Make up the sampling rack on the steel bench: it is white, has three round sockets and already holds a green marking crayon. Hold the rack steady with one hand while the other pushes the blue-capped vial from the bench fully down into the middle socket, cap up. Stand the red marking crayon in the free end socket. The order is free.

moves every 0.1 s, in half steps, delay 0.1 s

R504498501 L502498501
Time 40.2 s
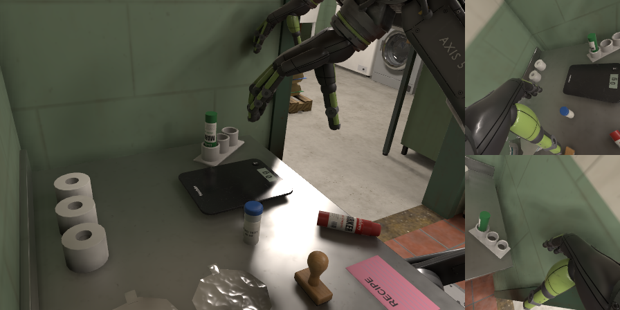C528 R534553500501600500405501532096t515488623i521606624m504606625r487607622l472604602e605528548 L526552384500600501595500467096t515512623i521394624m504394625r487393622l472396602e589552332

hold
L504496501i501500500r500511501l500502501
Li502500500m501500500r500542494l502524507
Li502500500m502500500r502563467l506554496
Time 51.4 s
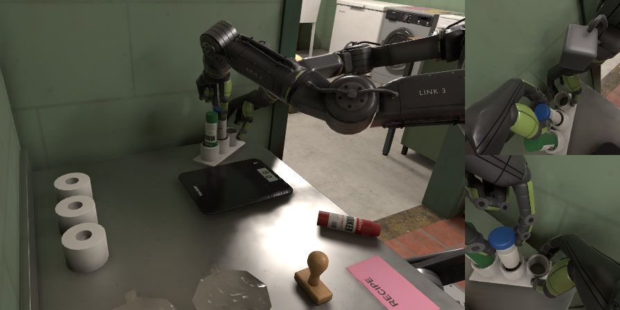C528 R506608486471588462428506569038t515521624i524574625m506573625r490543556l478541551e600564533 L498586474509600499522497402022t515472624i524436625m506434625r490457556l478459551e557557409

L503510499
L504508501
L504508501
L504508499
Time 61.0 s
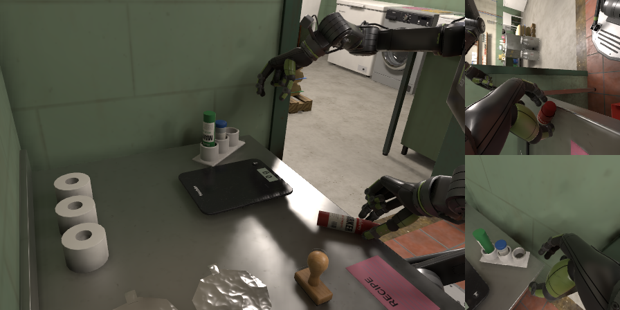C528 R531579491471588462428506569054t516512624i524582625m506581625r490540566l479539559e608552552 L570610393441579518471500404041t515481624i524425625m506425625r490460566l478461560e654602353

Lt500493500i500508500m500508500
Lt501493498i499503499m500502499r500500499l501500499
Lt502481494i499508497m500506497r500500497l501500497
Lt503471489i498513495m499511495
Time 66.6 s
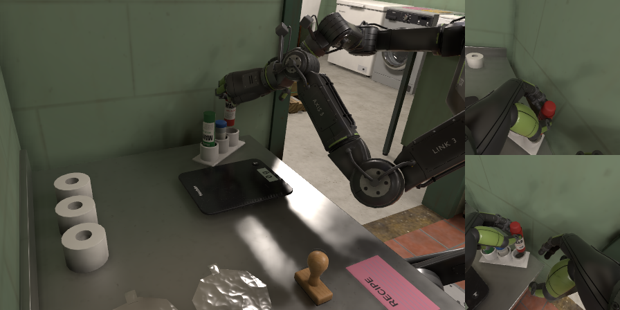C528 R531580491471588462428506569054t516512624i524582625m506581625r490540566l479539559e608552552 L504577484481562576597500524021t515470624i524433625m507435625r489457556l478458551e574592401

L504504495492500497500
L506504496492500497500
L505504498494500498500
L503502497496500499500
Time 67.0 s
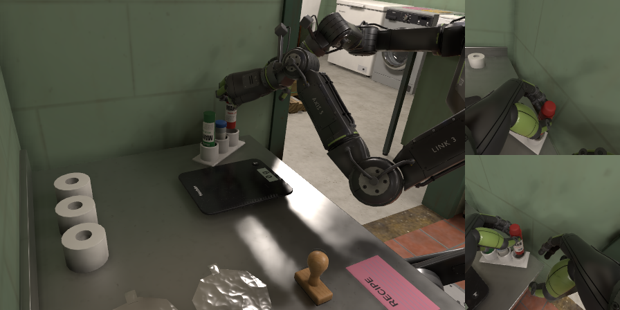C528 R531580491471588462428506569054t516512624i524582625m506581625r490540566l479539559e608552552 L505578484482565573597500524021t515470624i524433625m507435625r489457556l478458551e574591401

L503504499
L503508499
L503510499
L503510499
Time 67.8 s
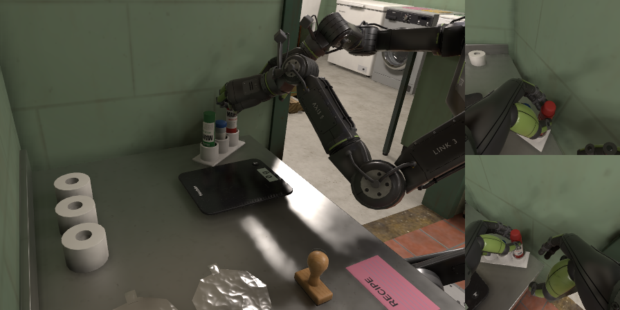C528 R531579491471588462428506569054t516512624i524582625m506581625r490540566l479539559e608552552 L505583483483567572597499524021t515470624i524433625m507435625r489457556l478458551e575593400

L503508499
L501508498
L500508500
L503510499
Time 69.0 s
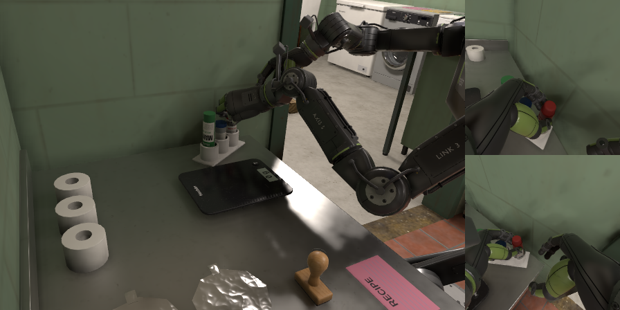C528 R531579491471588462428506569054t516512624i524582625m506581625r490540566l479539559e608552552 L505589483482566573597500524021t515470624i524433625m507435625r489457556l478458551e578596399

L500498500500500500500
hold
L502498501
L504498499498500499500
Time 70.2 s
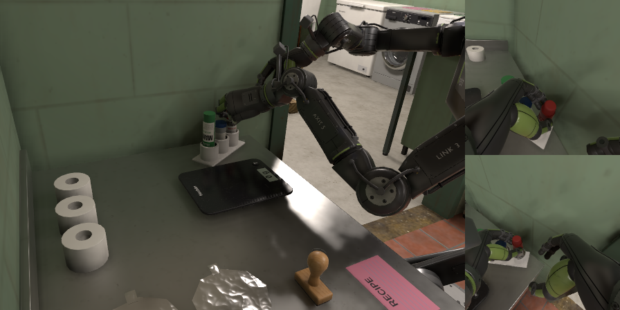C528 R531579491471588462428506569054t516512624i524582625m506581625r490540566l479539559e608552552 L505589483482567572597500524028t515473624i524430625m506432625r489457556l478458551e578596399

Li500497500m500495500r500502506l501502505
Lr500501505l500501504
L501496496l500501503
L505482485r500500502l500500502
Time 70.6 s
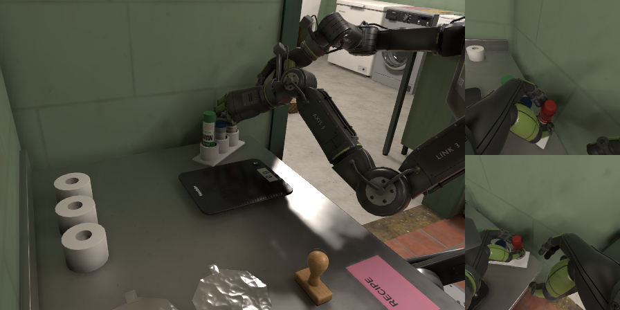C528 R531579491471588462428506569054t516512624i524582625m506581625r490540566l479539559e608552552 L505589483482567572597500524038t515480624i524426625m506427625r490459561l478460555e578596399

L508466471
L512446460r500500502l501500502
L515432452r500500502
L520428456r500500502l501500502
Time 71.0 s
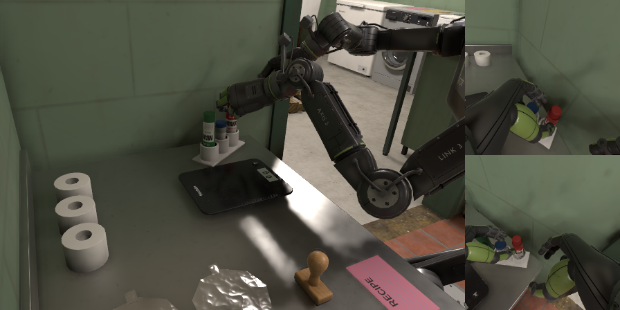C528 R531579491471588462428506569054t516512624i524582625m506581625r490540566l479539559e608552552 L507579475482567572597500524038t515480624i524426625m506427625r490459564l478461557e576594395

L525430466r500500502
L524442479e480478491
L519458488l500500501
L513476494
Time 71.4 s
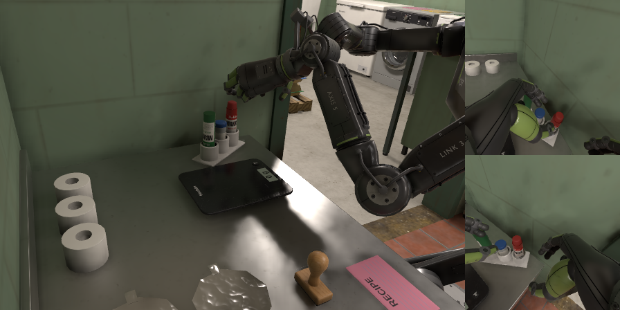C528 R531580491471588462428506569054t516512624i524582625m506581625r490540566l479539559e608552552 L512567470482567572597500524038t515480624i524426625m506427625r490459565l479461559e572590393

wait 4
L503498499
hold
L503498497
hold
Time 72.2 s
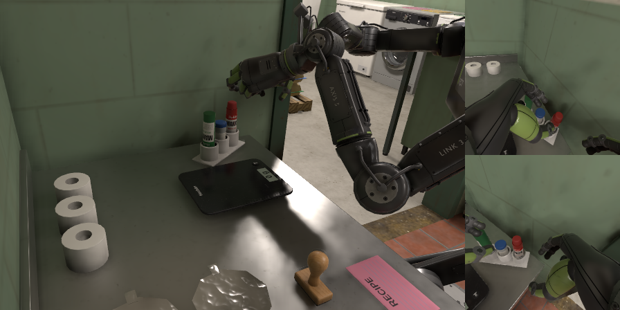C528 R531579491471588462428506569054t516512624i524582625m506581625r490540566l479539559e608552552 L513566469482567572597500524038t515480624i524426625m506427625r490459566l478461559e572589392

hold
hold
hold
hold
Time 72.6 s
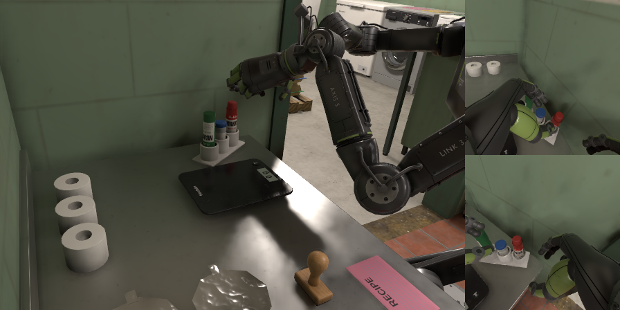C528 R531579491471588462428506569054t516512624i524582625m506581625r490540566l479539559e608552552 L513566469482567572597500524038t515480624i524426625m506427625r490459566l478461559e572589392

hold
hold
hold
hold
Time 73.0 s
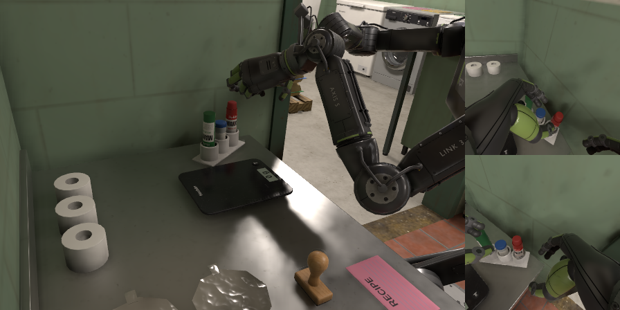C528 R531579491471588462428506569054t516512624i524582625m506581625r490540566l479539559e608552552 L513566469482567572597500524038t515480624i524426625m506427625r490459566l478461559e572589392

done
